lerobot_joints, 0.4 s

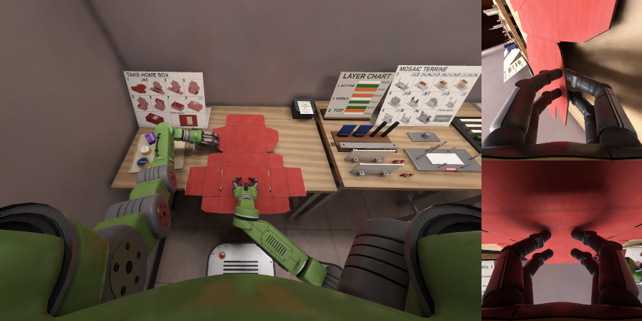R joints -51 -43 44 96 -20 -78 -9, 421 -20 29, 78 -1 -63, 2 100 1, 30, tips 18 -23 146, 18 23 145, -18 23 147, -18 -23 147. L joints 16 39 7 35 95 -107 -86, 656 131 51, 20 -85 -48, 24 52 -82, 0, tips 19 8 145, 18 -6 146, -18 -6 146, -18 8 146. Torso joints 694. Base. Head 0 57. Camera 100 1 727, 54 0 -84, 0 -100 0
{"right_j1.pos": -51.1, "right_j2.pos": -42.9, "right_j3.pos": 43.6, "right_j4.pos": 95.7, "right_j5.pos": -20.0, "right_j6.pos": -78.1, "right_j7.pos": -8.6, "right_grip.pos": 24, "right_thumb_x.pos": 17.8, "right_thumb_y.pos": -23.4, "right_thumb_z.pos": 146.0, "right_index_x.pos": 18.4, "right_index_y.pos": 22.6, "right_index_z.pos": 145.4, "right_middle_x.pos": -18.4, "right_middle_y.pos": 22.9, "right_middle_z.pos": 146.7, "right_ring_x.pos": -18.4, "right_ring_y.pos": -23.0, "right_ring_z.pos": 146.7, "left_j1.pos": 15.6, "left_j2.pos": 38.8, "left_j3.pos": 6.9, "left_j4.pos": 35.3, "left_j5.pos": 94.9, "left_j6.pos": -106.6, "left_j7.pos": -86.1, "left_grip.pos": 0, "left_thumb_x.pos": 18.8, "left_thumb_y.pos": 8.4, "left_thumb_z.pos": 144.9, "left_index_x.pos": 18.4, "left_index_y.pos": -6.3, "left_index_z.pos": 146.1, "left_middle_x.pos": -18.4, "left_middle_y.pos": -6.1, "left_middle_z.pos": 145.8, "left_ring_x.pos": -18.4, "left_ring_y.pos": 8.0, "left_ring_z.pos": 146.1, "t1.pos": 693.5, "forward.pos": 0.0, "left.pos": 0.0, "turn_left.pos": 0.0, "pan.pos": 0.1, "tilt.pos": 57.4}

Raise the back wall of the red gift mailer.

{"right_j1.pos": -50.3, "right_j2.pos": -42.1, "right_j3.pos": 42.7, "right_j4.pos": 94.4, "right_j5.pos": -20.5, "right_j6.pos": -76.2, "right_j7.pos": -9.1, "right_grip.pos": 14, "right_thumb_x.pos": 18.5, "right_thumb_y.pos": -17.1, "right_thumb_z.pos": 144.6, "right_index_x.pos": 18.4, "right_index_y.pos": 13.1, "right_index_z.pos": 143.6, "right_middle_x.pos": -18.4, "right_middle_y.pos": 11.8, "right_middle_z.pos": 143.2, "right_ring_x.pos": -18.4, "right_ring_y.pos": -11.8, "right_ring_z.pos": 143.2, "left_j1.pos": 18.9, "left_j2.pos": 21.2, "left_j3.pos": 15.2, "left_j4.pos": 54.1, "left_j5.pos": 108.2, "left_j6.pos": -111.1, "left_j7.pos": -97.8, "left_grip.pos": 0, "left_thumb_x.pos": 18.8, "left_thumb_y.pos": -1.5, "left_thumb_z.pos": 140.1, "left_index_x.pos": 18.4, "left_index_y.pos": 11.5, "left_index_z.pos": 136.7, "left_middle_x.pos": -18.4, "left_middle_y.pos": 11.3, "left_middle_z.pos": 136.8, "left_ring_x.pos": -18.4, "left_ring_y.pos": -12.0, "left_ring_z.pos": 136.1, "t1.pos": 692.4, "forward.pos": -0.1, "left.pos": -0.1, "turn_left.pos": 0.0, "pan.pos": 0.1, "tilt.pos": 57.4}
